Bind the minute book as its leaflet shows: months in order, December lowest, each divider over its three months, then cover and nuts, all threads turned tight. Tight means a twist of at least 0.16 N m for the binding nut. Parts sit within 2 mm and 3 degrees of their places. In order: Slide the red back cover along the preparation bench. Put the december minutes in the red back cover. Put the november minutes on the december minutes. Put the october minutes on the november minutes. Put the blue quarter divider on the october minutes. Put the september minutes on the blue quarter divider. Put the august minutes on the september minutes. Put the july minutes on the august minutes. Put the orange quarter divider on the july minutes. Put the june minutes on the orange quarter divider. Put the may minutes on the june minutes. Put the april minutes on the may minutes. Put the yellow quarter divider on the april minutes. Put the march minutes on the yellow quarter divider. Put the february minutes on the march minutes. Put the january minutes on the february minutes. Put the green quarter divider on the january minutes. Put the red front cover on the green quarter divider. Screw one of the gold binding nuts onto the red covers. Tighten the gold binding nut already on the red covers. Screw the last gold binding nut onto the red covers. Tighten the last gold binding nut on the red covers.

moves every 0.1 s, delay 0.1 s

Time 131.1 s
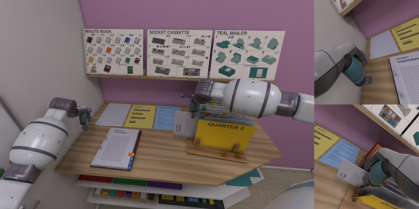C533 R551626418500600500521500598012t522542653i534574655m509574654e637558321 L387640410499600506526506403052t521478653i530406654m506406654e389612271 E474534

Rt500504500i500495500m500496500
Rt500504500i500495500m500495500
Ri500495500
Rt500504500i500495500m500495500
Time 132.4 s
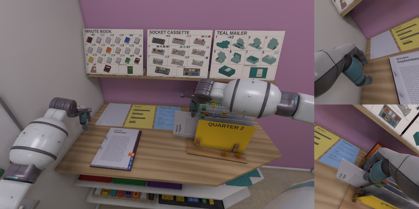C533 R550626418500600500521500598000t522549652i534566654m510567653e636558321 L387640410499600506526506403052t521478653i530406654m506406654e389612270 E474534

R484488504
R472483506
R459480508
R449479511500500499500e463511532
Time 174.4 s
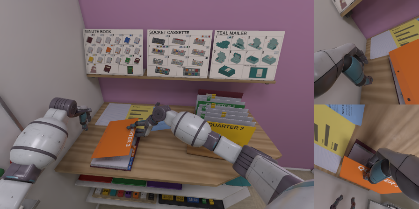C533 R453650408402517512516598493000t522550652i534567654m511567654e587618327 L387640410499600505526506403052t521478653i530406654m506406654e389612270 E474534

R492512501501503500500
R493511501
R496507500500502500500
hold
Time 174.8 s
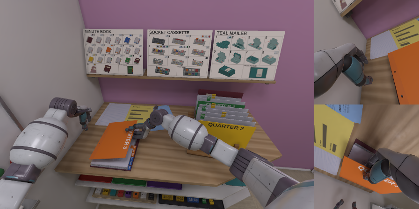C533 R451655408403517515516598493000t522550652i534567654m511568654e584620326 L387640410499600505526506403052t521478653i530406654m506406654e389612271 E474534

R500499500
hold
hold
R500501501
R500503501
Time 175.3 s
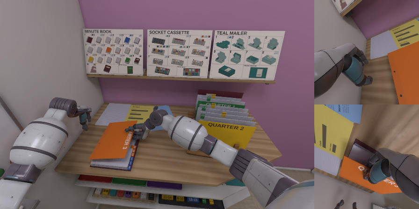C533 R451655409403517516516598493000t522550652i534567654m511567654e584620326 L387640411499600506526506403052t521478653i530406654m506406654e389612271 E474534

R500505500
R500506500
R500507500500501499500
R500508500500501497500
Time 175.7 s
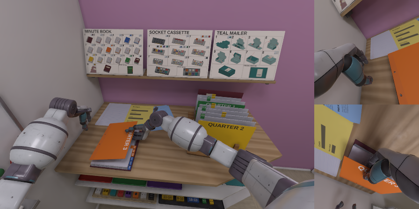C533 R451657409403518516517598493000t522550652i534567654m511567654e583621326 L387640410499600505526506403052t521478653i530406654m506406654e389612271 E474534

R499507499499500495500
R498504500499500494500
R498503501499500494500
R498503500499500494500
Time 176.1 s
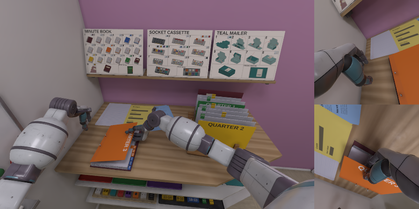C533 R450660409405525516524597492000t522550652i534567654m511567654e581620328 L387640411499600506526506403052t521478653i530406654m506406654e389612271 E474534

hold
hold
R501500500t503520492i498491496
hold
hold
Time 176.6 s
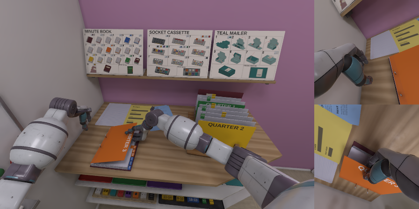C533 R450661409406529516528596492000t522550652i534567654m511567654e580619329 L387640411499600506526506403052t521478653i530406654m506406654e389612271 E474534

hold
hold
R501499500m496486492
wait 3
R501500499500500499500t503515495i499493498m500490495
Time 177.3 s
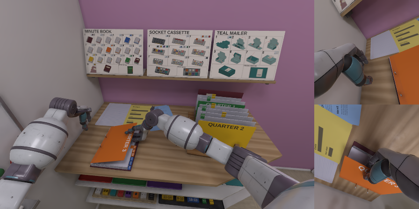C533 R450660409406529516528596492000t521550652i534567654m507567654e580619329 L387640410499600506526506403052t521478653i530406654m506406654e389612271 E474534

R501499500500500498500t501505498i500498499m501497498
R500499500500500496500t500499500i500501500m501500500
R500499500499500495500m500501500
R502499499499500495500i500501500m499501500
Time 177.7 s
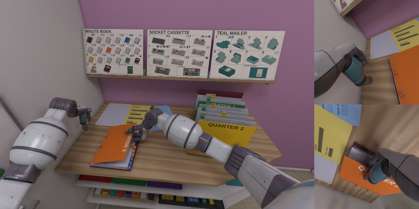C533 R450661409407532516532595492000t521548653i534568654m508569654e579618330 L387640411499600506526506403052t521478653i530406654m506406654e389612271 E474534

R505500499499500494500t500500499i500501500m499501500
R509502498499500493500t500497500i500503500m499503500
R512503498499500493500t500493500i500506500m500506500
R516504497499500493500i500506500m501506500e508491505
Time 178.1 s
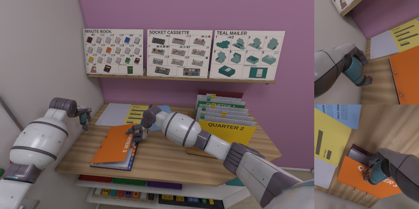C533 R454662408411542516541591490006t521546653i534572654m507573655e580616332 L387640411499600506526506403052t521478653i530406654m506406654e389612271 E474534

R518504496499500493500m502503500
R520502496500499494500
R522500496500498495500t500499501
R526495497502496495500
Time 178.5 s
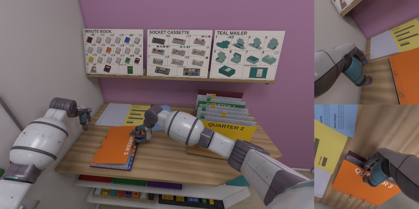C533 R462663406414550515549587491014t521541653i534576654m509576655e585612332 L387640410499600506526506403052t521478653i530406654m506406654e389612270 E474534

R530488498504493493500
R534479501506488490500
R536473503508484488500
R537469506509482485500
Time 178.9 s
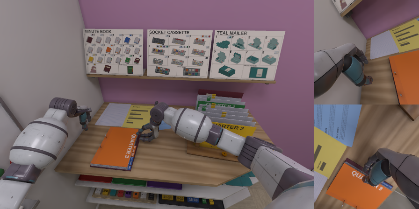C533 R474657406419558508558581503015t521541654i534576654m509576655e595604333 L387640410499600506526506403052t521478653i530406654m506406654e389612271 E474534

R538467508510481484500
R538466509511480484500e521465509
R539467509511479484500
R539466509510480484500
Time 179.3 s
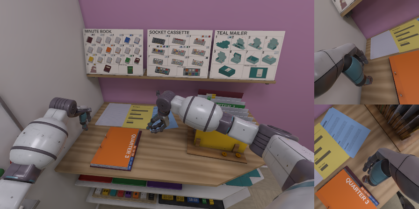C533 R494642409435576497570561537015t521541654i534576654m509576655e604590336 L387640410499600505526506403052t521478653i530406654m506406654e389612270 E474534

R538466508510480484500
R538466508510480484500
R538467508511480484500
R538467507511481484500
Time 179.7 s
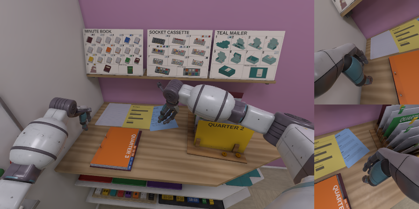C533 R511628412456590493567537565015t521541654i534576654m509576655e613579336 L387640410499600506526506403052t521478653i530406654m506406654e389612270 E474534

R538468506511481484500
R539469506510481485500e526471489
R542473505509482485500
R548478504509484487500
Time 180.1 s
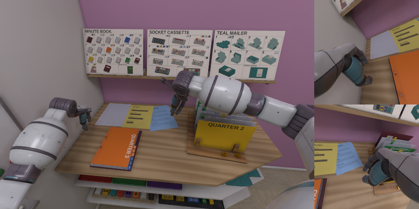C533 R526617415477597498553515583015t521541654i534576654m509576655e624567331 L387640410499600506526506403052t521478653i530406654m506406654e389612270 E474534

R553485503508485489500
R559491501507487490500
R562495500506489491500
R563498499506490492500
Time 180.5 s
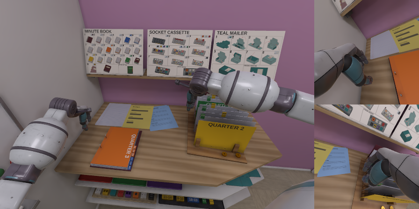C533 R550612416493600506536497593015t521541654i534576654m509576655e640556317 L387640410499600506526506403052t521478653i530406654m506406654e389612270 E474534

R562499499505491493500
R557502498504492494500
R551505497503494496500
R540507495502497498500
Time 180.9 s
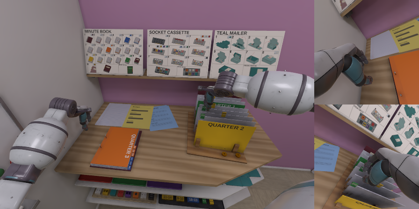C533 R575612416502599512522488597015t521541654i534576654m509576655e651542302 L387640410499600506526506403052t521478653i530406654m506406654e389612271 E474534

R529507495
R515505497
R505502500500500500500
hold
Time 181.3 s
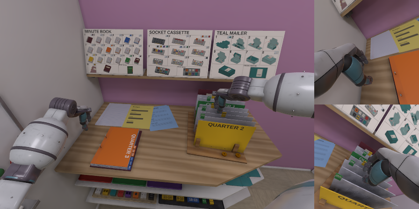C533 R586614415503599513521486597015t521541654i534576654m509576655e654537297 L387640410499600506526506403052t521478653i530406654m506406654e389612271 E474534

hold
R500500500
hold
R501503500
R501508500
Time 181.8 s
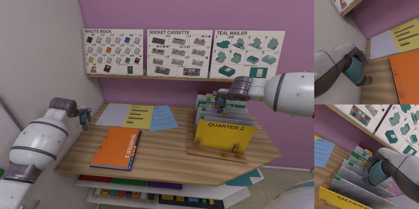C533 R586614415503599514521486597015t521541654i534576654m509576655e654537297 L387640410499600506526506403052t521478653i530406654m506406654e389612271 E474534

R500514501
R500519501
R500521501
R501520500
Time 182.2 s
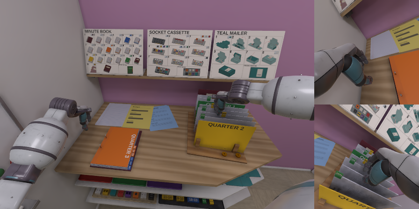C533 R586622415503599513521486597015t521541654i534576654m509576655e653539298 L387640410499600505526506403052t521478653i530406654m506406654e389612270 E474534

R500514500
hold
Rm501500500
hold
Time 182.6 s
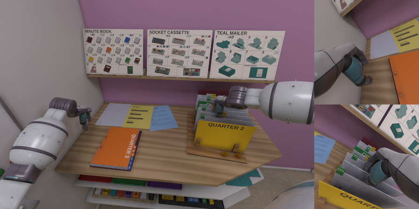C533 R586625415503599514521486597014t521541654i534576654m509575654e653540299 L387640410499600506526506403052t521478653i530406654m506406654e389612271 E474534

R500501500
hold
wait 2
R500501500
hold
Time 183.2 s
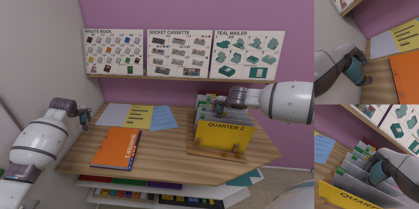C533 R586625415503599514521486597014t521541654i534576654m509575654e653540299 L387640410499600506526506403052t521478653i530406654m506406654e389612270 E474534

hold
Rm499500500
Rt500503499m499499500
Rt500506499i500497500m500495500
Rt500506500
Ri500496500m500495500
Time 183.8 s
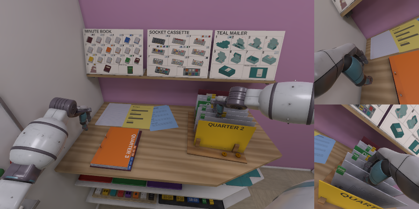C533 R586626415503599514521486597007t521546653i534574654m509571654e653540299 L387640410499600506526506403052t521478653i530406654m506406654e389612270 E474534

Rt500503500i500496500m500495500
Rt500504500i500496500m500495500
Rt500500499i500496500m500499500
Ri500496501m500501500
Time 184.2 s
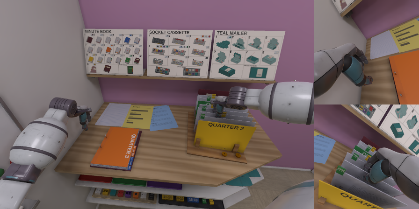C533 R586625415503599514521486597001t521547653i534569654m509568655e653540299 L387640410499600506526506403052t521478653i530406654m506406654e389612270 E474534

Ri500496500m500501499
Rt501504499i499499499m500497498
Rt502515496i498495497m499492497
Rt503525491i497490495m499488494
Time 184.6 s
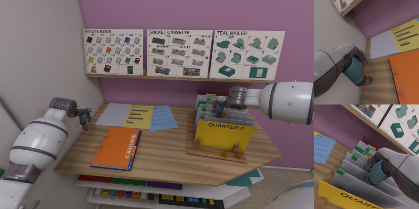C533 R586626415503599513521486597000t521549653i533567654m509568654e653540299 L387640410499600505526506403052t521478653i530406654m506406654e389612270 E474534

Rt503526489i497488495m498487494
hold
Rm498487493
Rt503524490m499486493
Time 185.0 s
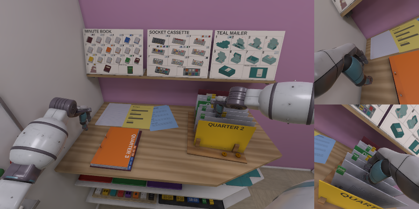C533 R586625415503599513521486597000t521550652i533567654m508567654e653540299 L387640410499600506526506403052t521478653i530406654m506406654e389612270 E474534

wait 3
R500499500
hold
hold
R500499500
hold
hold
R492494501
R482488503
R468485507
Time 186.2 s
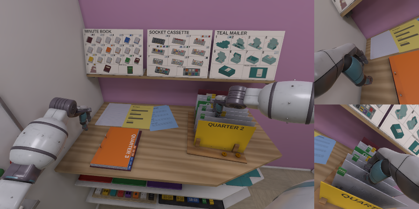C533 R583623416503599514521486597000t521550652i533567654m508567654e652541300 L387640410499600506526506403052t521478653i530406654m506406654e389612271 E474534

R456484510
R445486512500501500500
R440486513e471533538
R437486514e466531541
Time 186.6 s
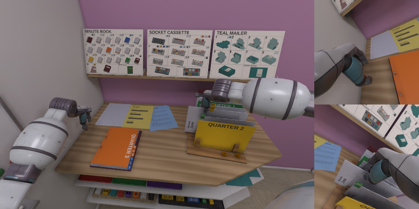C533 R562617420503599513521487597000t521550652i533567654m508567654e643554313 L387640410499600505526506403052t521478653i530406654m506406654e389612270 E474534

R437485514e462529541
R436488513e457529541
R436486514t502524490e454525539
R437486514e451521538
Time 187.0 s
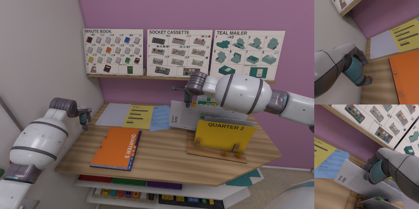C533 R535611426503599513521486597000t521550652i533567654m508567654e626565330 L387640411498600506526506403052t521478653i530406654m506406654e389612271 E474534

R438487513e449518536
R438487512e447515534
R439484510500501501500e446510530
R442483503498503504500e449507526
